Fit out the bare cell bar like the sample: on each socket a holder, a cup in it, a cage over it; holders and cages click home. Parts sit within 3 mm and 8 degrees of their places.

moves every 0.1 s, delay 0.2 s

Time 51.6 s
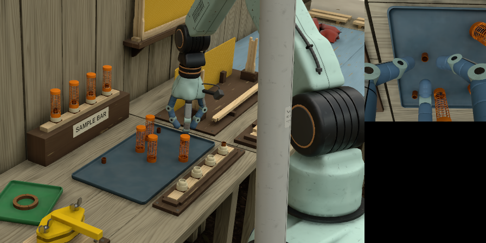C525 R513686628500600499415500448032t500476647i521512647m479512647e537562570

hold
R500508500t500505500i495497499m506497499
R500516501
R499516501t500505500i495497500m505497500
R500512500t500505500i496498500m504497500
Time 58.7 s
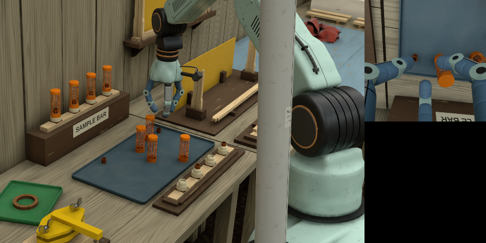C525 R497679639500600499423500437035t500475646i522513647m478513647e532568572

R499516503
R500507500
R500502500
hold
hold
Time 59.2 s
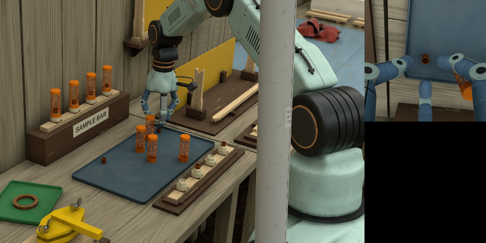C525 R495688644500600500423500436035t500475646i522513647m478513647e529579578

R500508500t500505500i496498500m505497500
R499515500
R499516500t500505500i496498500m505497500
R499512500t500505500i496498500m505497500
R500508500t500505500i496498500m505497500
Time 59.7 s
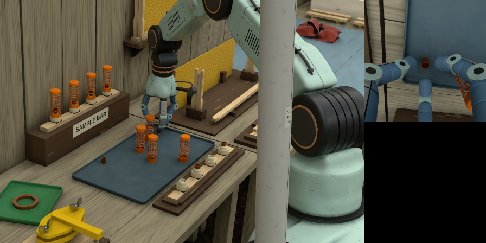C525 R495692644500600500423500436027t500480646i519511647m482511647e529581578

Rt500505500i496497500m505497500
R500501500t500505500i496497500m505497500
Rt500505500i496497500m505497500
Rt500505500i495498500m505497500
R500498500t500503500i497499500
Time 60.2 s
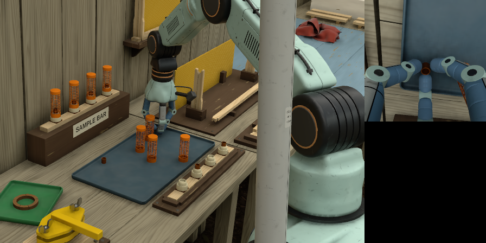C525 R495695644500600500423500436012t500487647i514508647m489507647e528583579

R500490500500499500500t500503498i495498497m505497496
R501480498500498500500t500504497i494496496m507496495
R505470492500496500500
R511465485500494500500
R518467475500493500500m506497497
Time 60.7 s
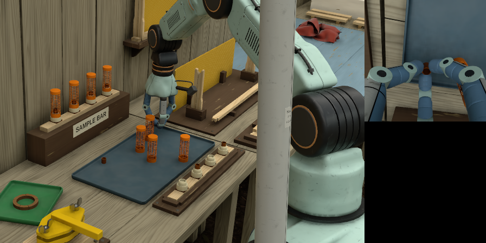C525 R495689643500600500424500434008t500489646i512507647m490505647e529580578

R523474465499492499500
R526483460499492499500
R528491458499492500500
R529496457499492500500
R529499457500493499500
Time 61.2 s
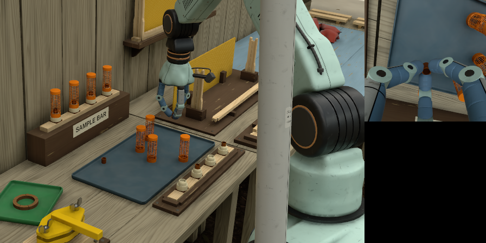C525 R506675626499600500434500425008t500489646i512506647m490505647e535559566

R529501456500493499500
R528502457499492499500
R526504461499492500500
R523507466499494500500
R517509475499496499500
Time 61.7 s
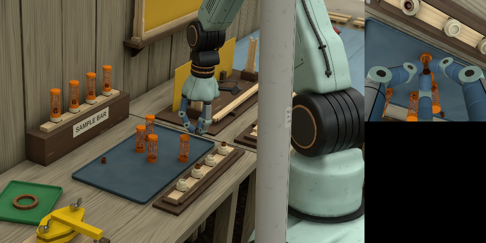C525 R520675602500600501446500416008t500489646i512506647m490505647e543544553

R510511485500497499500
R504508494500498500500
hold
hold
hold
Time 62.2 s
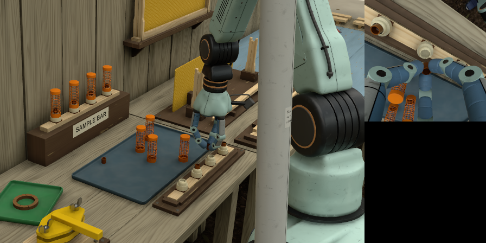C525 R527679592500600500451500413008t500489646i512506647m490505647e545542550

R503506501
R507512502
R506512501
R502508500
R500506500
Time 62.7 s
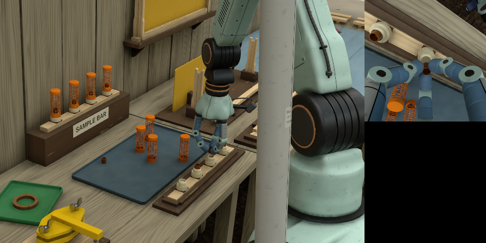C525 R528682593500600500451500413008t500489646i512506647m490505647e545543552

R499505500
R500504500
R500502500
R500501500
hold
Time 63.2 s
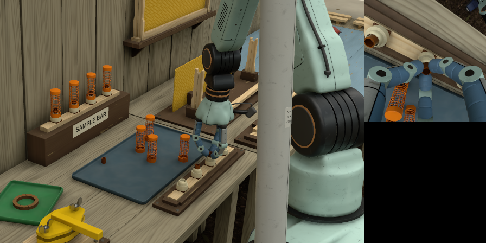C525 R529685593500600500451500413008t500489646i512506647m490505647e544545555

hold
Rt500503499i496498498m504498498
Rt500501499i499499499m501499499
Rt500499500i501501500m499501500
Rt500497500i503502500m497502500
Rt500495500i504502500m496502500
Rt500489500i509505500m490506500
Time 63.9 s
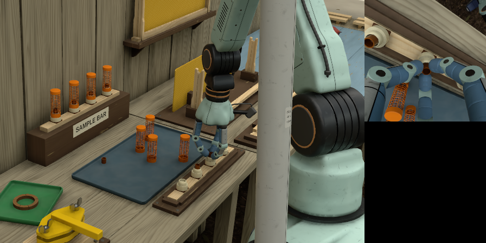C525 R529685593500600500451500413010t500488646i513507647m489506647e544545555

Ri506504500
hold
hold
hold
R500499500
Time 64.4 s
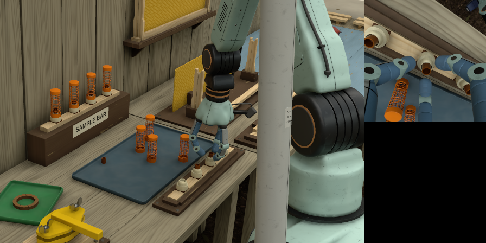C525 R529685593500600500451500413031t500477646i521512647m480512647e544545555

R500491500
R497482500500499500500
R485476499500497500500
R472476499500495500500
R460482500500494500500
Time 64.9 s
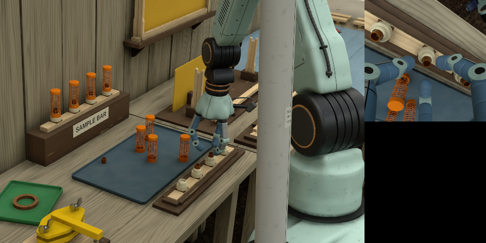C525 R527680593500600500452500412032t500476646i521512647m479512647e545543552

R453490500499493500500
R450495500499493500500
R449497500500493500500
R450498500500493500500
R449500500500493501500
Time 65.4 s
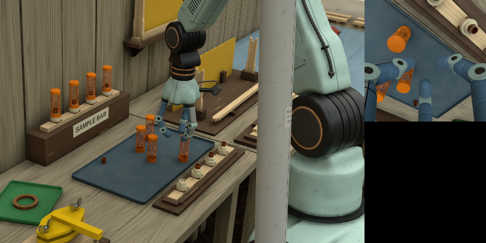C525 R504673594500600500463500407032t500476646i521512647m479512647e538543548

R449503500500493501500
R451505499500494501500
R452509499500494501500
R453513500500493501500
R461520500500493501500
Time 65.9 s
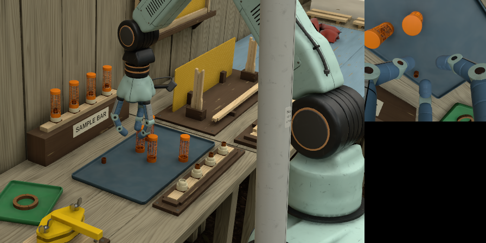C525 R477674594500600500475500403032t500476646i521512647m479512647e525551550

R470526500500494501500
R483526500500496501500
R493521500
R499511500501499501500
hold
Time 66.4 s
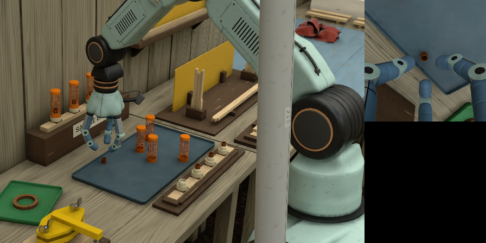C525 R460686595500600499485499401032t500476646i521512647m479512647e512565554

hold
hold
R499507501t500505500i496498500m505497500
R499514501
R500516500i496497500m505497500
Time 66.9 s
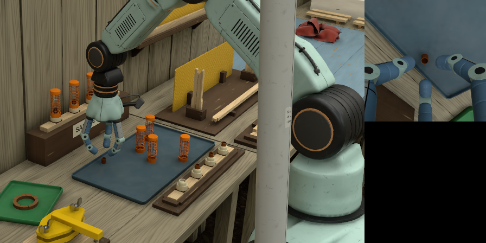C525 R460688595500600500486500401032t500476646i521512647m479512647e512566554

R500512500t500505500i495497500m505497500
R500507500m505497500
R500504500t500504500i495497500m505497500
Rt500505500i495497500m505497499
Ri495497499m505497499
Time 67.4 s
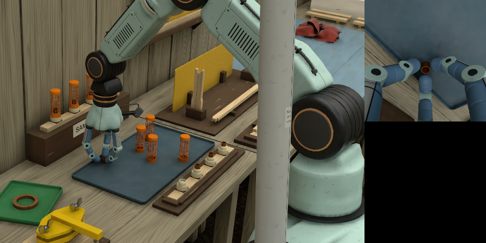C525 R460694595500600500486500401016t500484646i514508647m487508647e510570556

Rt500505500i495497499m505497499
R500498500t500502499i496498498m504498498
R501491500t500504497i494497496m506496496
R503482499500501500500
R509474494500502500500i494497497
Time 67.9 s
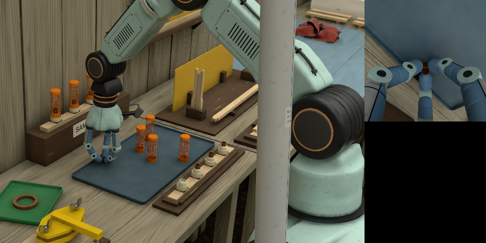C525 R460694595500600500486500401009t500487647i511506647m490506647e510570556

R517470488500502500500m505497497
R527474481500502500500
R535481476499503499500
R538489474499503499500
R539494473500503500500
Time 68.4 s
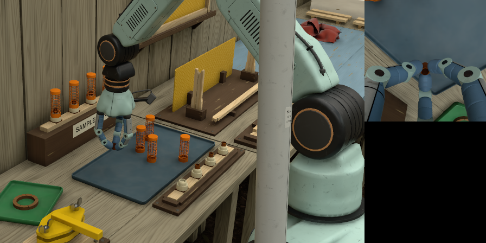C525 R469681588499600500483500402008t500488646i511506647m490506646e517558550

R540498473500503500500
R540499473499503499500
R540500473499502499500
R539500473500502499500
R537500474500503499500
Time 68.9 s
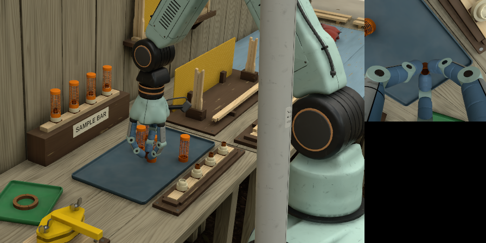C525 R490678573499600500477500403008t500488646i511506647m490506646e528544542

R533500477
R524502484499501500500
R516503489499501500500
R508502495
hold
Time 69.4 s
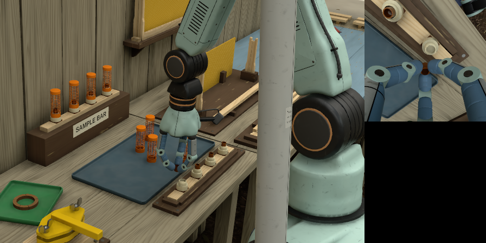C525 R507679561499600500474500404008t500488646i511506647m490506646e537537536

hold
hold
R503507501
R506512501
R505512501
R502508500
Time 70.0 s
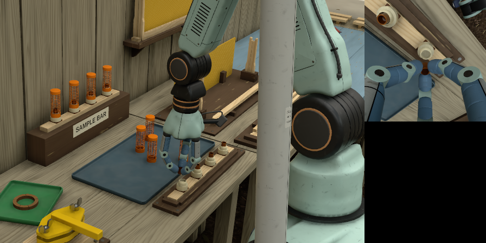C525 R508680560500600500473500404008t500488646i511506647m490506646e537538536

R500506500
R500505500
R500504500
hold
R500501500
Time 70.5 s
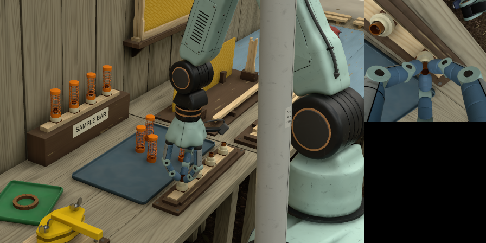C525 R510684560500600499473499404008t500488646i511506647m490506646e534540540

hold
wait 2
Rt500502500i497498499m503499499
Rt500501500i499500500m501500500
Rt500498500i502501500m498501500
Rt500496500i504502500m496502500
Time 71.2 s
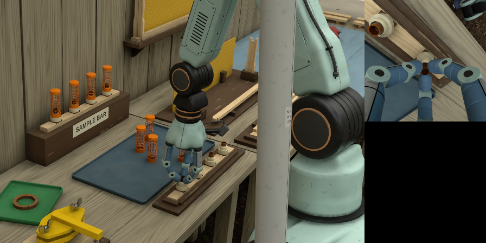C525 R510685560500600500473500404009t500487646i511506647m490506646e533541540

Rt500489499i510506499m490506499
Rt500485500i514508500m485508500
Ri511507500m488507500
hold
hold
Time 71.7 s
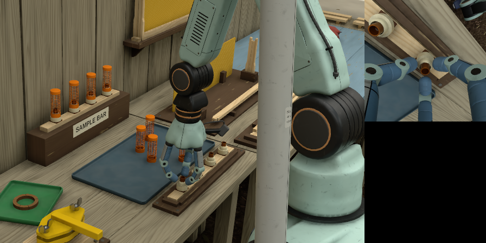C525 R510685560500600500473500404029t500477646i520511646m481511646e533541540

hold
R500495500
R500485500
R500477509500501500500
R501474523500503500500
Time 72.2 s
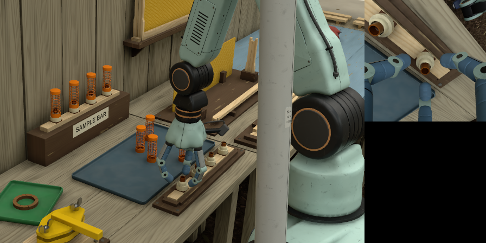C525 R510684560500600500473499404044t500470646i526515647m474515646e534540539

R501479537500504500500
R500487547500504500500
R500494553500505499500
R500498555501504499500
R500500552501504500500
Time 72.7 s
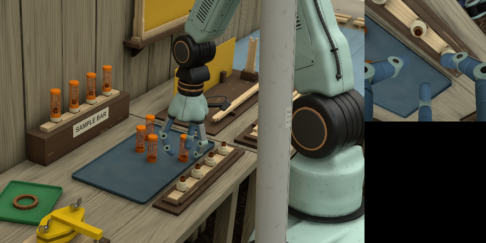C525 R510673574499600499468499405044t500470646i526515647m474515646e541537539

R500500548501504500500
R500501539501503500500
R500504525501502500500
R500505513
R500503505
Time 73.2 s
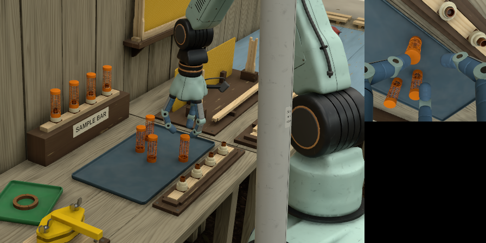C525 R511673601500600500462499408044t500470646i526515647m474515646e540544551

R500500501500500500500
hold
hold
R500507500t500505500i496497500m504498500
R501513500
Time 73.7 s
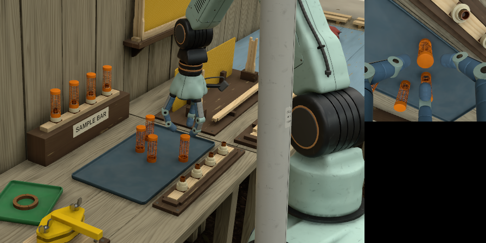C525 R512674604500600500461500408044t500470646i526515647m474515646e539546554

R501514500t500505500i496497500m504498500
R500511500t500505500i495498500m504498500
R500507500t500505500i495498500m504498500
R500504500t500505500i495498500m504498500
Rt500505500i495497500m504497500
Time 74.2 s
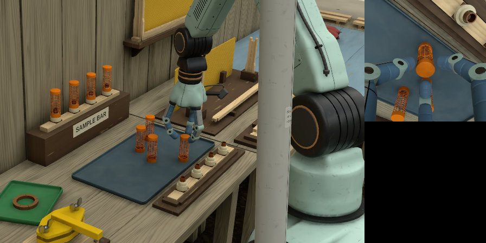C525 R512680604500600500461500408031t500478646i521512647m479512647e538548556

Rt500505500i495497500m504497500
Rt500499500i500499500m504497500
R500499500t500502499i497498498m502499499
R500493500t500506497i493495496m506497497
R501484499m505498497
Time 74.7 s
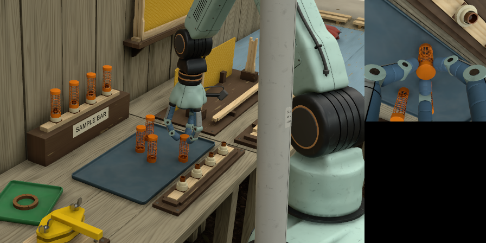C525 R512680604500600500461500408023t500481647i517510648m483509647e538549557

R503475498i493496497
R505469496t500505498
R512469489500501500500m505497498
R519474483
R524486480
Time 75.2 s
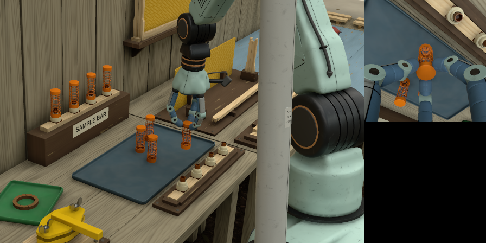C525 R513669603500600500461500408022t500482646i516510647m483510646e541543551

R524496479
R519501484
R512503490
R505502495
hold
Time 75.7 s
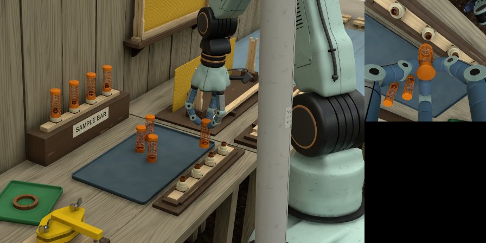C525 R524664593499600500460500408022t500482646i516510647m483510646e549535541

hold
R500501500
R502501500
R508504502
R513508503499500501500
R509511502
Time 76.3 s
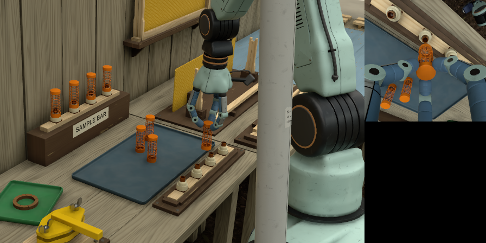C525 R525664592500600500460500408022t500482646i516510647m483510646e549535540

R503512501
R500511500
R500510500
R500508501
R500506500
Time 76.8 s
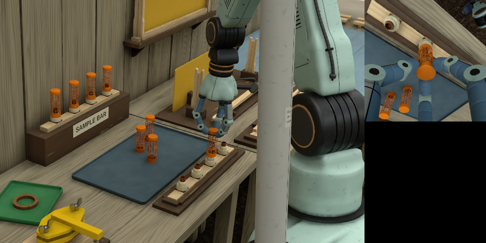C525 R529670593499600499460499408022t500482646i516510647m483510646e549537544

R500503500
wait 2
Rt500502499i497498499m503498499
Rt500501500i499500500m501500500
Rt500498500i502501500m498501500
Rt500496500i504502500m496502500
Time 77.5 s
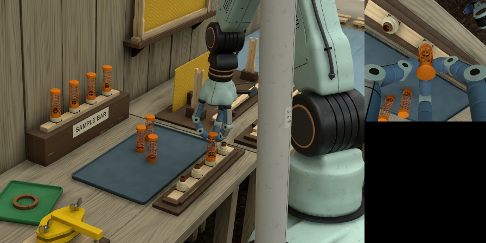C525 R529672593499600499460499408022t500482646i516510647m483510646e548538546

Rt500495500m496502500
Rm498501500
Ri502501500
Rt500499500
R500497500t500499500
R500491500
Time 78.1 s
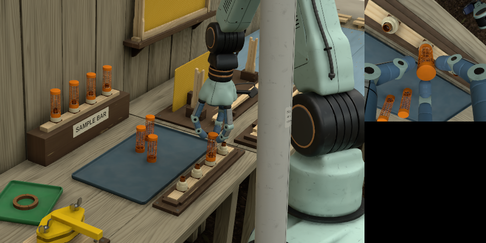C525 R529672593499600499460499408032t500477647i520512647m479512647e548538546

R500487500
R500488499501500499500
R500492499
hold
hold
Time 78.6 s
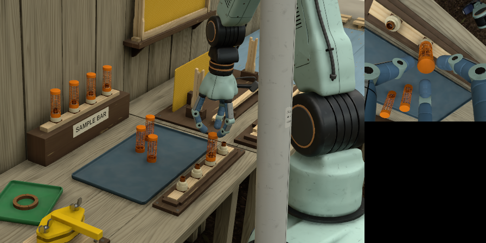C525 R529668593499600500460500408033t500476647i521513647m479512647e549536543

hold
Rt500505500i495497500m504498500
R500501501
Rt500505500i495497500m504498500
R499501500t500505500i495497500m505497500
R499501500t500505500i495497500
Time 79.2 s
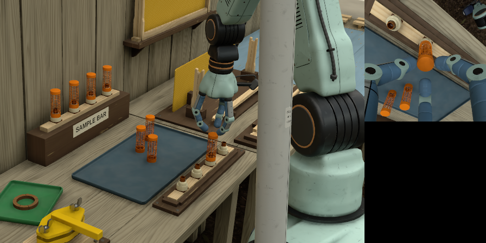C525 R529667593500600500460500408026t500479647i518511647m482511647e550536542

R500501500t500505500i495497500m505497500
R501501500t500505500i495496500m505497500
R500501500t500505500i495496500m505497500
R500501500t500505500i494497499m505497500
R500501500t500505500i494497499m505497500
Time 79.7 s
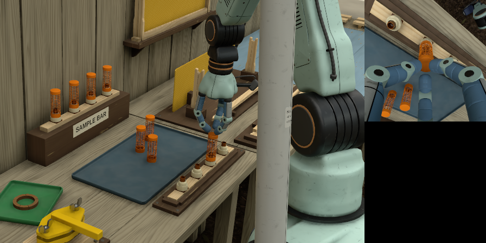C525 R529668593500600500460500408011t500487647i511507647m488507647e549536543

R500501500t500505500m505497500
R500501500t500502499i498498499m503499499
R500503500t500505498i494496497m506496497
R500505500i493496496m507496496
R500506500t500505498i493496497
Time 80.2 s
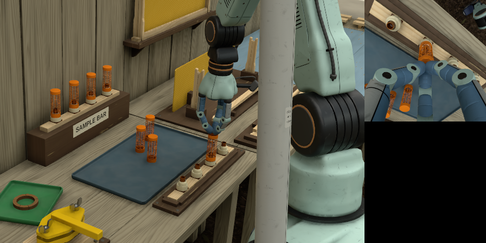C525 R529668593500600500460500408000t500492647i507504648m493504648e549536543

R500509500m506497497
R500512500t500508496i489494494m510494494
R500514500t500512493i485491490m515492490
R500514500i484491490m515491490
R500512500
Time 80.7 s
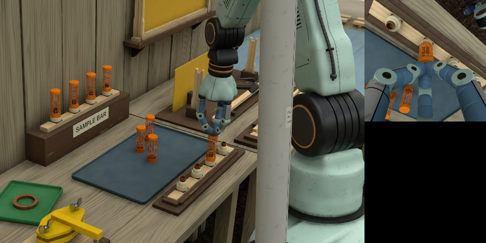C525 R529669593499600501460500408000t500493647i506503647m494504647e549537544

R500502500i485491491
R500492500
R500490500
hold
hold
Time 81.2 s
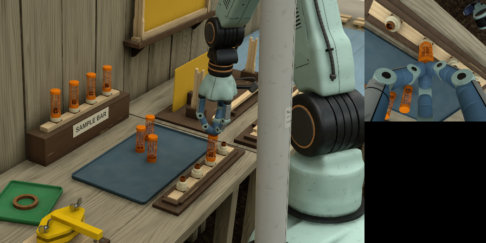C525 R529668593500600500460500408000t500493646i505503647m494503646e549536543

hold
R493498502t500511494m514492491
R484498503t500503497i493496495m507497495
R473499504t500488500i509505499m492505499
R466500506500501500500t500478500i520512500m481511500
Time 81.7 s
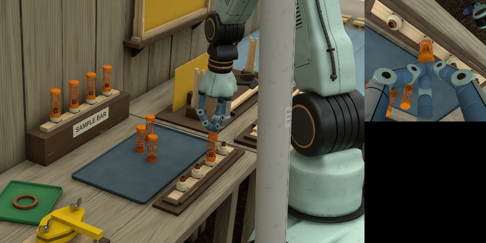C525 R528666593500600500460500408000t500493646i505503647m494503646e549536542

R460500507t500479501i520512501m481511501
R458500508i514508501
R457501508t500496500
R458504508
R461509507
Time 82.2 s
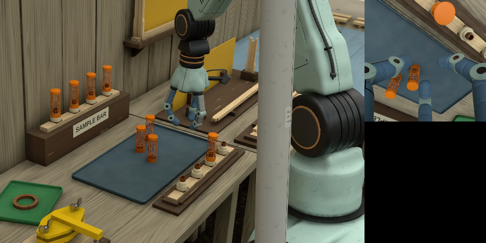C525 R509666597500600500459500409040t500471647i524514647m476513646e541540546

R468514506
R481516504
R492515502
R498510500
hold
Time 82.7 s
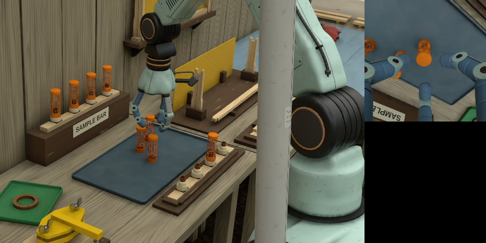C525 R491672601500600500459500409044t500470646i526515647m474515647e531549552

hold
hold
R500507501t500505500i496497500m505498500
R500513501
R500515501t500505500i495498500m505498500
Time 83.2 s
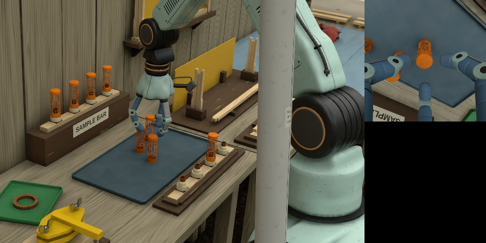C525 R491674601500600500459500409044t500470646i526515647m474515647e530550553

R500512501t500505500i495498500m504497500
R500508500t500505500i495498500m504497500
Rt500505500i496497500m504497500
R500501500t500505500i495497500m505497500
Rt500505500i495497500m505497500
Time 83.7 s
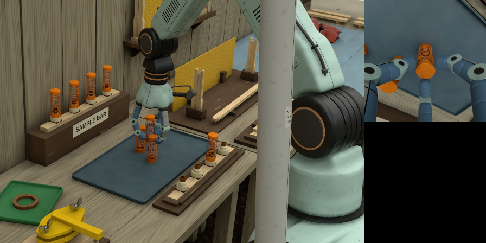C525 R491680602500600500459500409029t500478646i519511647m480511647e528553555

Rt500501500i499499500m501500500
R500499500t500503498i495497497m505497497
R500492500t500507497i491494495m509495495
R501482498t500507497
R503473493i491495496
R506469485
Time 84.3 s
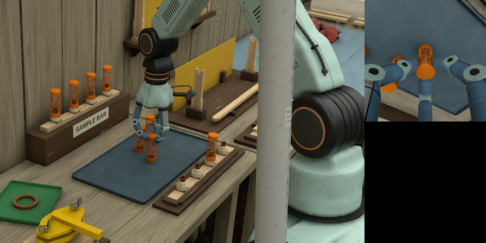C525 R491679602500600500459500409022t500481647i516509647m484509647e529552555

R511472475
R514478466
R516486460499501500500
R517494458
R518498457
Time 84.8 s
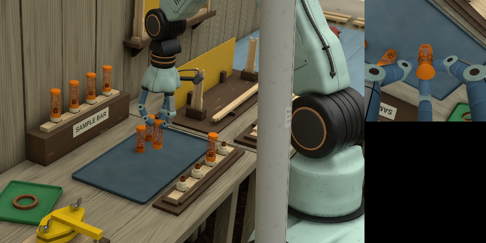C525 R495665591499600501459500409021t500482647i516509647m484509646e536541543

R518500458
R516500461
R514500465
R511502474
R507503483
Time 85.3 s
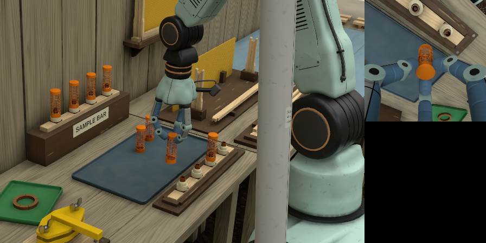C525 R503663568499600500458500409021t500482647i516509647m484509646e544533530

R503502492
hold
hold
hold
R506504501500500499500
